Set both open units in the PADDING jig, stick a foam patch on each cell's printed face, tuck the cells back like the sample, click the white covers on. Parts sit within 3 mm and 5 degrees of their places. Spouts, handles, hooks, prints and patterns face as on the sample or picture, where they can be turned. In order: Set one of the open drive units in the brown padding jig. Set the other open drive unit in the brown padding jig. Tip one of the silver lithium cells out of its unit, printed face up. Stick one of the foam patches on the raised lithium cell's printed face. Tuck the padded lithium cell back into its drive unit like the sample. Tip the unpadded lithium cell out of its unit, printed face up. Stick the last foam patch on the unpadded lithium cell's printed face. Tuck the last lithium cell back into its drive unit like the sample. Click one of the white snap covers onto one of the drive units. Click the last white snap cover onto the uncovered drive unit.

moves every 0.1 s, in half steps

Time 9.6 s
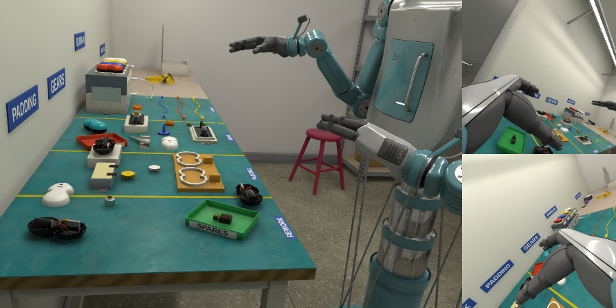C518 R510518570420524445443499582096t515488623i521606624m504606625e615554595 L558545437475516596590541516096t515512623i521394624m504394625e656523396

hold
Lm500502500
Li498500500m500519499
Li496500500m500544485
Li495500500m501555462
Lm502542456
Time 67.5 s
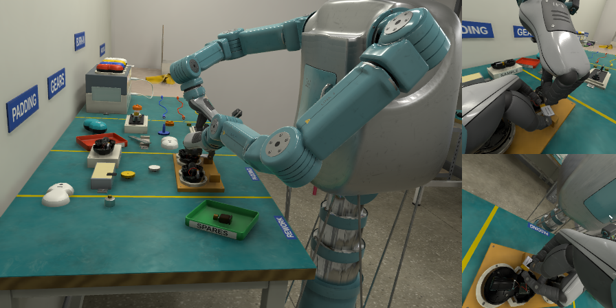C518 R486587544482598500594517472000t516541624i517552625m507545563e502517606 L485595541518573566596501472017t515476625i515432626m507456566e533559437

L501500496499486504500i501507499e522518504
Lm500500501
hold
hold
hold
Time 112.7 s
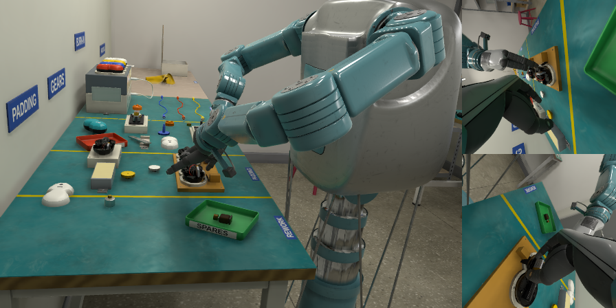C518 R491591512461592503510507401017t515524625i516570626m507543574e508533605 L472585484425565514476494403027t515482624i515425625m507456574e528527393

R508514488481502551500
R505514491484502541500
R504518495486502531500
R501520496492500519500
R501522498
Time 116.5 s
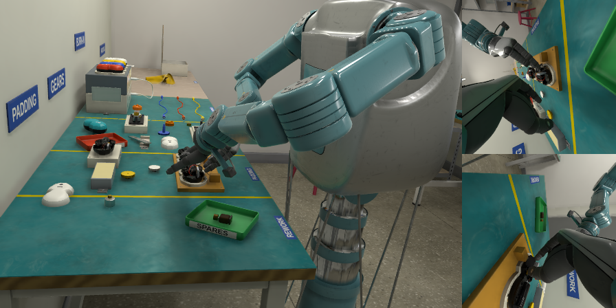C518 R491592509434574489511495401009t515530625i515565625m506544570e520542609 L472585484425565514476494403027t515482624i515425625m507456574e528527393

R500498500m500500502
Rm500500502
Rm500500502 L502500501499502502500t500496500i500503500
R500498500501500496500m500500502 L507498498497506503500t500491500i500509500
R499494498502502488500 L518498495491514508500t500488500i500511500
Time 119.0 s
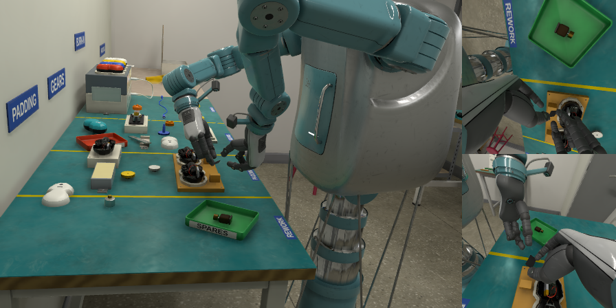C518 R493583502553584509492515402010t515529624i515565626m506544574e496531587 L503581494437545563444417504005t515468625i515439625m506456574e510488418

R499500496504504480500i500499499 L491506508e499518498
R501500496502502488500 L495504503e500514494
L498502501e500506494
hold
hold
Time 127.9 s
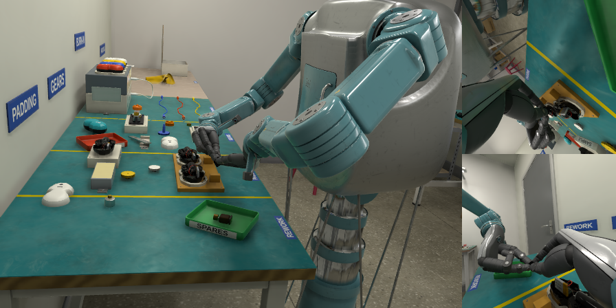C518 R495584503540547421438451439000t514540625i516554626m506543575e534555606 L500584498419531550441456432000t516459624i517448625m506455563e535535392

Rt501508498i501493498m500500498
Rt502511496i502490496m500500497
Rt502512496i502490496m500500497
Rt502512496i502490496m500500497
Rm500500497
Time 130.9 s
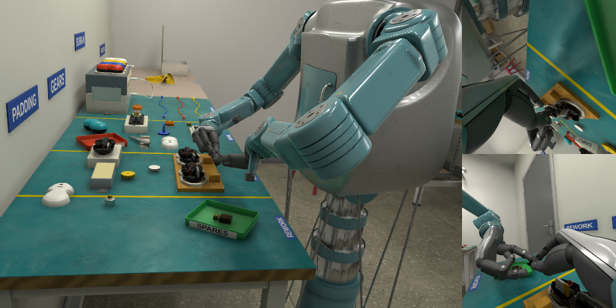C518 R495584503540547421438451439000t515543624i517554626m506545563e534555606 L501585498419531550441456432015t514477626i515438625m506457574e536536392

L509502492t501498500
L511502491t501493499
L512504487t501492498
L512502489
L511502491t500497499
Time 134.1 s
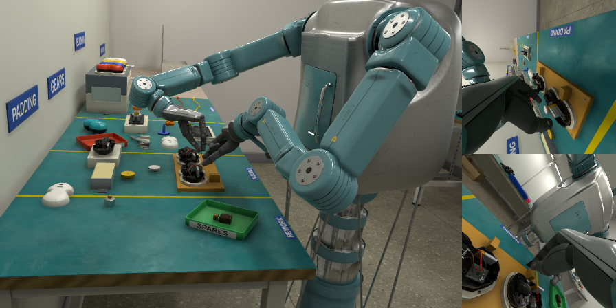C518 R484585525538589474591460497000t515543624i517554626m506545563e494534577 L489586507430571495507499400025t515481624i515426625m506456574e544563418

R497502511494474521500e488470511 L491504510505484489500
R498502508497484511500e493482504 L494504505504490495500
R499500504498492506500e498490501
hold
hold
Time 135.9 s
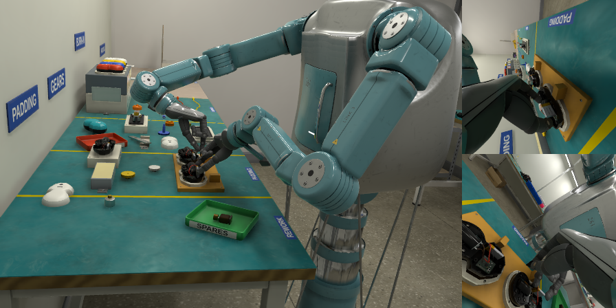C518 R483585527532592476595470511000t515543624i517554626m506545563e492529578 L485592508432572492514502401025t515481624i515426625m506456574e546564421

hold
hold
hold
L500502500t500494500i500505500
L500502500502498501500t500489500i500511500
Lt500496500i500503500
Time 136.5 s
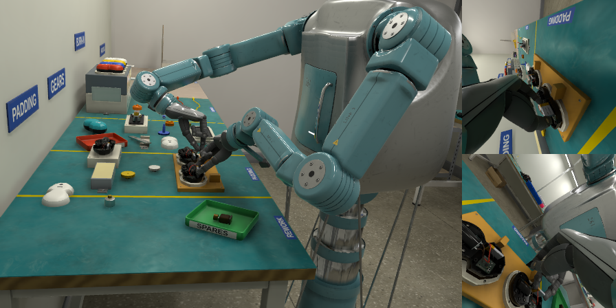C518 R483585527532592476595470511000t515543624i517554626m506545563e492529578 L485593508431572492515503401018t515476625i515430626m506456574e546565421

Lt501492498i501508498m500500498
Lt501486497i502513497m500500497
Li501514497m500500497
Li501513497m500500497
Lm500500497
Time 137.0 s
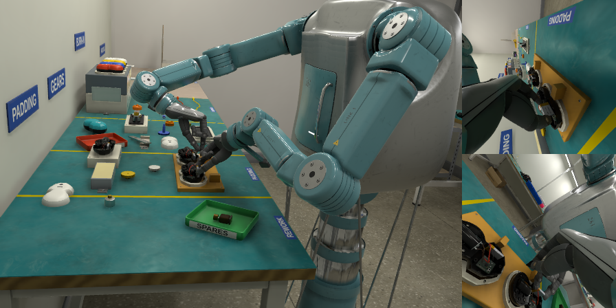C518 R483585527532592476595470511000t515543624i517554626m506545563e492529578 L485593508431572492515503401016t515475624i515431625m506456570e547565421

Lm500500497
Lt501487497m500500497
Lm500500497
Lm500500497
Lm500500497
Lm500500497
Lm500499498
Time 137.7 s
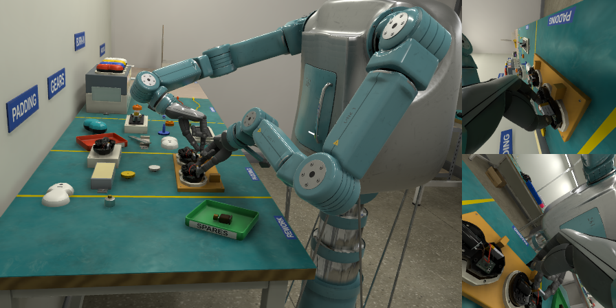C518 R483585527532592476595470511000t515543624i517554626m506545563e492529578 L485593508431572492515503401016t515475624i515431625m507456564e546565421

L500500500501500498500
L500498500500500494500m500499499
L496496499500500485500
L494494498502502478500
L492494498504502472500
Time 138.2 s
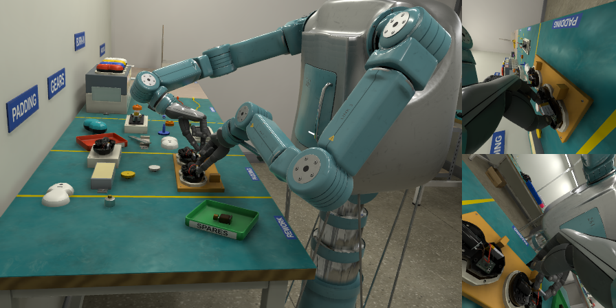C518 R483585527532592476595470511000t515543624i517554626m506545563e492529578 L485592507439579492515502401017t515475624i515431625m507455563e543563421

L492492498504498466500
L490494497506494460500
L488496498509492455500
L488496498512488452500
R501500498501502502500 L492496498514482454500
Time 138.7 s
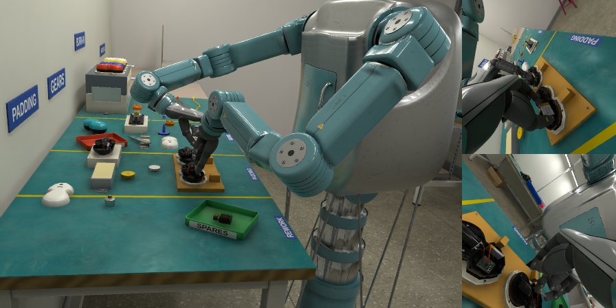C518 R483585527532592476595470511000t515543624i517554626m506545563e492529578 L483592507476597497523503403017t515475624i515431625m507455563e534557423

R505498491505508510500 L497496497515474458500
R510496482513518520500 L500500494517466463500
R514496475518526530500 L502502494519458466500
R515496469522532538500 L504502493517454470500
R517498465523534540500 L506502493517454470500
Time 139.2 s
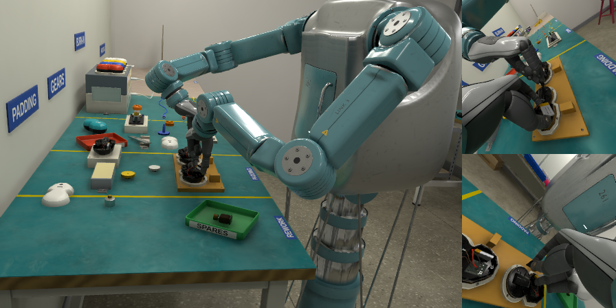C518 R485585521503599487599495488000t515543624i517554626m506545563e493527585 L485592506507599511556505417017t515475624i515431625m507455563e537560425

R519498466522534538500 L506502493519456472500
R519502464518528530500 L508504494524456474500
R519506464511518518500 L511506493530456478500
R521510465506508508500e490500478 L513508491533456481500
R520510466 L513510491532456483500
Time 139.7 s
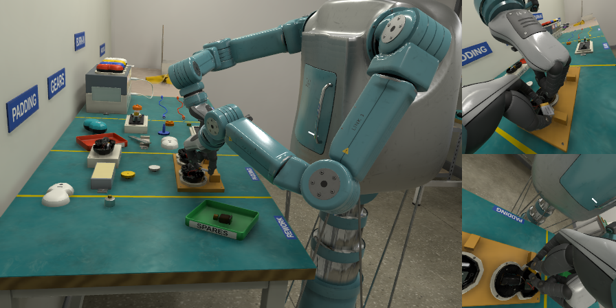C518 R489586513483598500595517472000t515543624i517554626m506545563e492525583 L488592505518591538583506444017t515475624i515431625m507455563e550567425

R517510472 L514510494532458483500
R513508479 L514510496534458483500
R508504488 L514512496532462484500
L511510497524468488500
L509508498515480492500
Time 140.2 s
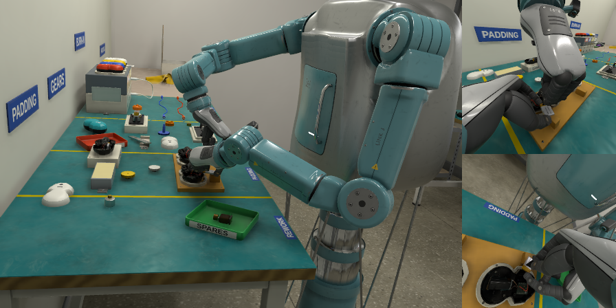C518 R492587508483598500595517472000t515543624i517554626m506545563e491526579 L491595505511572568598503481017t515475624i515431625m507455563e568574427

L504506499
L500506500502498499500
hold
hold
hold
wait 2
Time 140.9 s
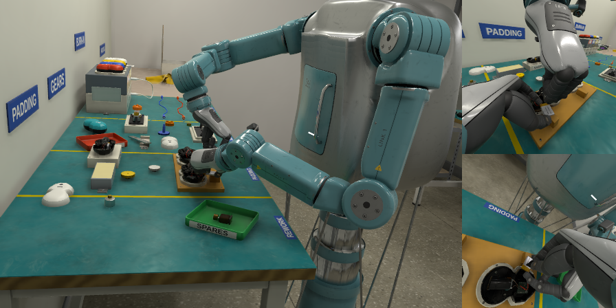C518 R492587508483598500595517472000t515543624i517554626m506545563e491526579 L491595505510571570598503483017t515475624i515431625m507455563e571575428

R501506498501502504500
R501510498502504507500
R501514496505504506500 L500502500
R502514499504504501500
R502512499500502492500
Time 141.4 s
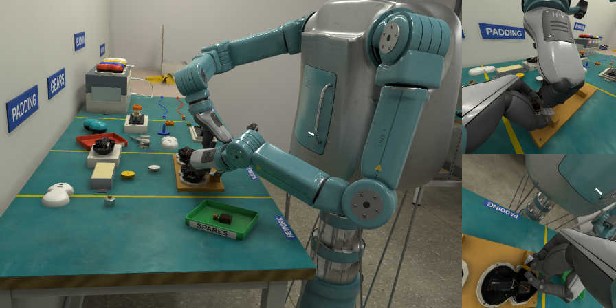C518 R492590508479598503593520470000t515543624i517554626m506545563e491527578 L491596505510571570598503483017t515475624i515431625m507455563e571575428

R502508499497500482500
R500508500497500476500 Lt500491498i501509498
R498508499495500474500 Lt500494499i501506499m500500501
R496508499493500473500 Lm500501502
R496508501493500473500
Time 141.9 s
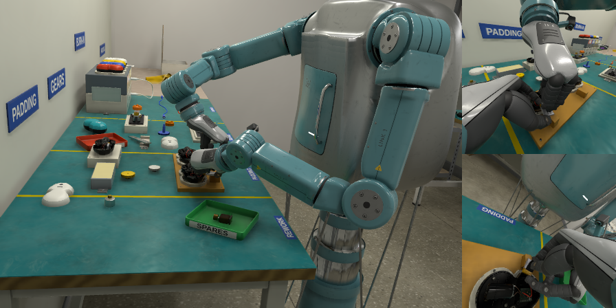C518 R493591508500600499595500469000t515543624i517554626m506545563e492531576 L491596505510571570598503483017t515475625i515430626m507455563e571575428

R496506501495500475500 Lm500501502
R498506501496500478500
R498506501498500485500
R498506499 Lt500493498i501508498
hold
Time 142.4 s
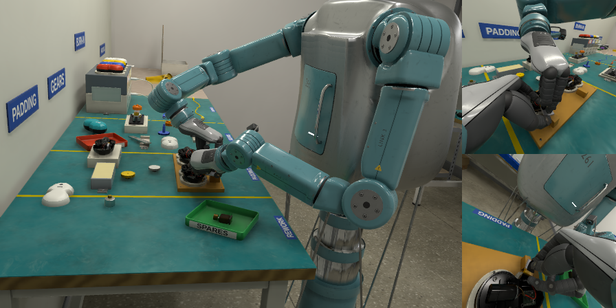C518 R493592508516599497594484469000t515543624i517554626m506545563e493534573 L491596505510571570598503483016t515474624i515430626m507456565e571575428

hold
Lt500492499m500499499
Li501509499
Li501509498
Lt501492498m500500499
Lt501491498i502510498
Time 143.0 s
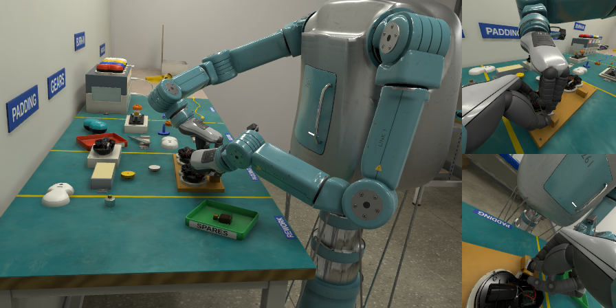C518 R493592508516599497594484469000t515543624i517554626m506545563e493533573 L491596505510571570598503483016t515474625i514430625m507455564e571575428

Lm500500499
R500506500 Li502511498
Lt501490498
Lm500500499
Rt502508498i501488496 Li501512497
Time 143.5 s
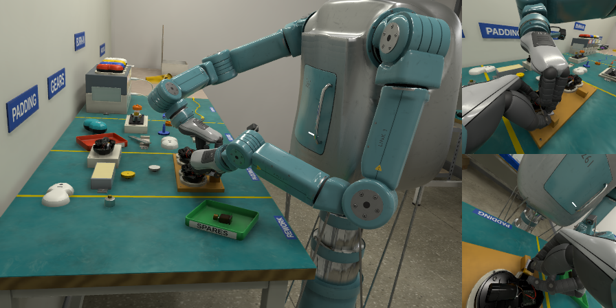C518 R493592508516599497594484469000t515543624i517554626m506545563e493533573 L491596505510571570598503483016t515474624i515430626m507455563e571575428

Lt501489497
hold
hold
Rt500498499i500503500 Li502513497
Lt501488497
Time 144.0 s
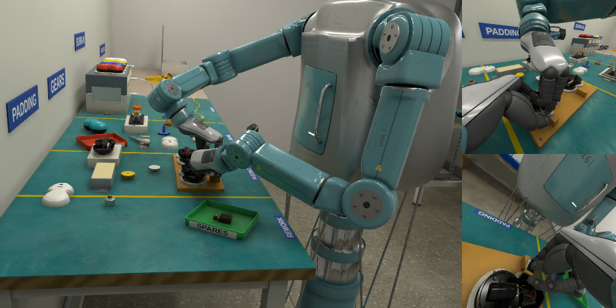C518 R493592508516599497594484469000t515544624i516555626m506545563e493533573 L491596505510571570598503483016t515474624i514430626m507455563e571575428

hold
Rt500496500i499503500
Rt500492502 Li502514497
Rt499490503i499503500 Lt501487497
Rt500492503
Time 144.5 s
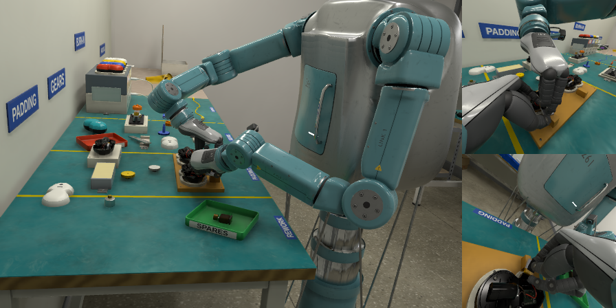C518 R493593508516599497594484469000t515542623i516557626m506545563e493534573 L491596505510571570598503483016t515474624i514431626m507455563e571575428

Rt501493502
hold
hold
Rt500496502
Rt500498502
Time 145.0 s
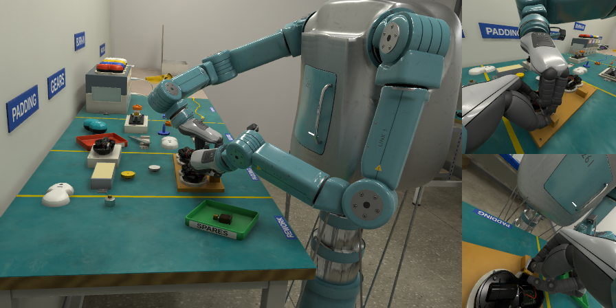C518 R493593507516599497594484469000t515542623i516558626m506545563e493534573 L491596505510571570598503483016t515474624i514431626m507455563e571575428

Rt501499501
Rt501496502i500503500
Rt500492502
R502504501t500489503
hold
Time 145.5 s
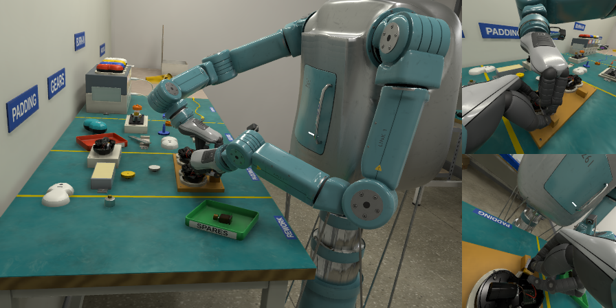C518 R493593508516599497594484469000t515543624i516559625m506545563e493534573 L491596505510571570598503483016t515474624i514431626m507455563e571575428

hold
Rt501491502
Rt501492502i499503500
Rt501493501
Ri499504500
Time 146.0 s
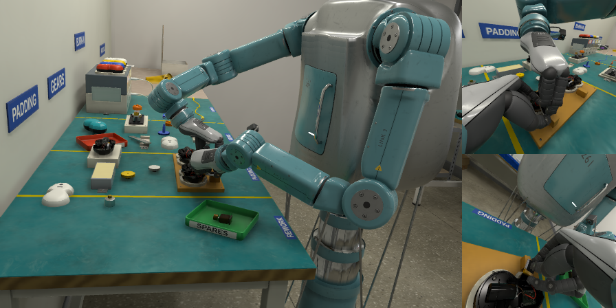C518 R493592507516599497594484469000t515541624i516560625m506545563e493534573 L491596505510571570598503483016t515474624i514431626m507455563e571575428

Rt501493501i499505501
Rt501492502i501503500
hold
Rt502493502
Rt502495502i501503500
Rt502497502
Rt502499502i501504501
Rt502498502i501505501
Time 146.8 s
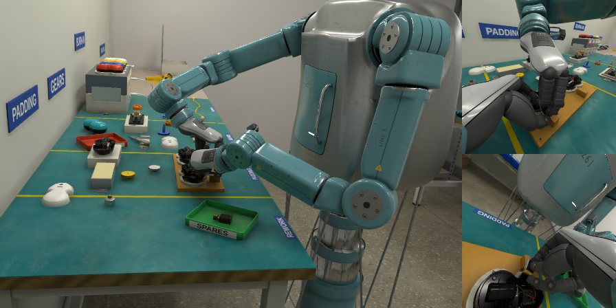C518 R493592507516599497594484469000t516542624i518562624m506545563e493534573 L491596505510571570598503483016t515474624i514431626m507455563e571575428

Rt501495502i501505501
Rt501492502i501504501
Rt501495501i501505501
Ri502505501
hold
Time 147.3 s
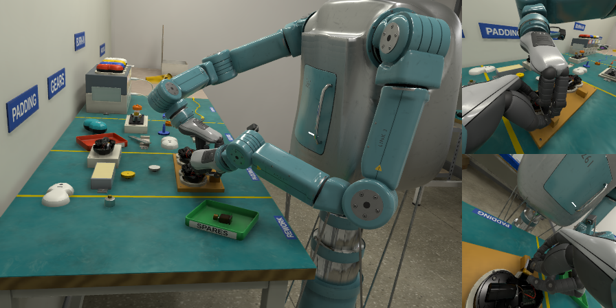C518 R493592507516599497594484469000t516542624i520566625m506545563e493534573 L491596505510571570598503483016t515474624i514431626m507455563e571575428

Rt502495501i501504501
Ri501503500
Ri500506501
Rt501495501
Ri500506501
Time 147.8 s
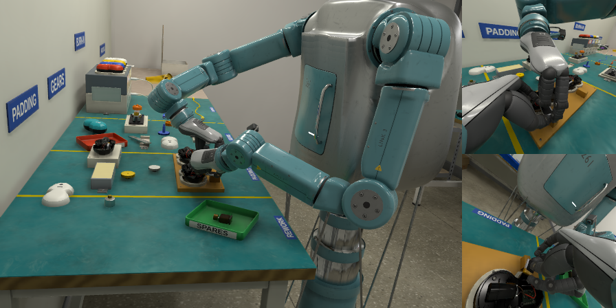C518 R493592507516599497594484469003t516542624i521574626m506545563e493534573 L491596505510571570598503483016t515474624i514431626m507455563e571575428

Ri500504500
Rt501495501i500504500
Ri500503500
Ri500504500
hold
Ri500503499
Rt501496501i500503499
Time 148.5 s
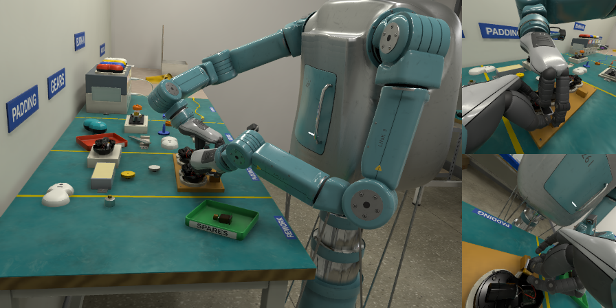C518 R493593507516599497594484469007t516541623i521582626m506545563e493534573 L491596505510571570598503483016t515474624i514431626m507455563e571575428

Rt501497502i500504500
Ri500505500
Rt502498502i501505500
R501504502i500503499
R502500501
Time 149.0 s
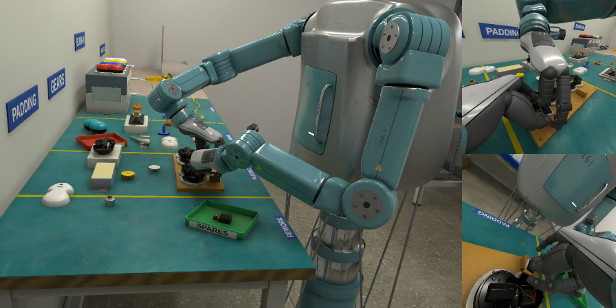C518 R493592507516599497594484469009t516542624i521588625m506545563e493534573 L491596505510571570598503483016t515474624i514431626m507455563e571575428

R504498499
R509496498
R511500499t501499500
R509506498
R504508499
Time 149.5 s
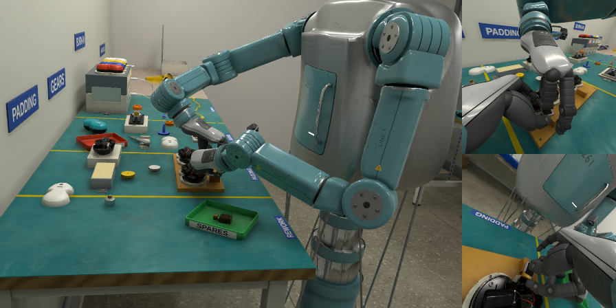C518 R494592507516599497594484469012t517539625i521588625m506545563e493534574 L491596505510571570598503483016t515474624i514431626m507455563e571575428

L500498500
R504500501 L496494499493506502500
R504488507e497488510 L491488502483516507500
R494476521494494498500 L487484502475528513500
R478470539483482493500 L486486504468538516500
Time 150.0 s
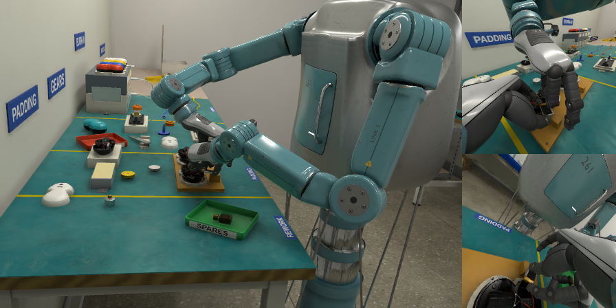C518 R494589510517598495595483473012t517539625i521588625m506545563e492532576 L490594505514580558595506468016t515474624i514431626m507455563e564573426

R464476558476470491500 L486490506466542517500
R454484570470464489500 L483490507465544519500
R457492568470464489500 L486490506465544519500
R462500558474468490500 L488492507465544519500
R473504540481476492500 L489494507468544522500
